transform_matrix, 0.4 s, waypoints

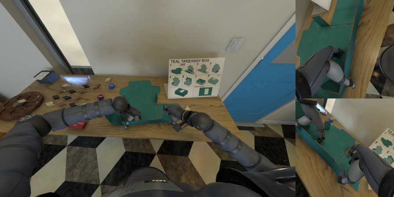R 419 -158 92, 18 21 -96, 92 31 24, 28, tips 16 17 107, 16 77 107, 6 44 74, -10 40 66, -21 39 60. L 438 55 34, -20 24 -95, -65 70 31, 96, tips 15 12 123, 21 -107 124, 4 -102 125, -12 -107 122, -28 -104 102. Base. Head -6 49. Camera 124 -8 615, 65 -7 -75, -11 -99 0
right matrix: -0.353 0.919 0.178 0.419 0.926 0.315 0.210 -0.158 0.137 0.239 -0.961 0.092; gripper: 0.028; thumb: 0.016 0.017 0.107; index: 0.016 0.077 0.107; middle: 0.006 0.044 0.074; ring: -0.010 0.040 0.066; little: -0.021 0.039 0.060
left matrix: -0.737 -0.647 -0.195 0.438 -0.675 0.698 0.238 0.055 -0.018 0.307 -0.951 0.034; gripper: 0.096; thumb: 0.015 0.012 0.123; index: 0.021 -0.107 0.124; middle: 0.004 -0.102 0.125; ring: -0.012 -0.107 0.122; little: -0.028 -0.104 0.102
base: 0.000 0.000 0.000
head: -0.108 0.857

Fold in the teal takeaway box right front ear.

right matrix: -0.357 0.918 0.170 0.421 0.924 0.321 0.208 -0.158 0.136 0.231 -0.963 0.091
left matrix: -0.831 -0.522 -0.191 0.439 -0.556 0.782 0.282 0.066 0.002 0.341 -0.940 0.022; index: 0.021 -0.106 0.124; middle: 0.004 -0.118 0.124; little: -0.028 -0.105 0.102
base: 0.000 0.000 -0.001
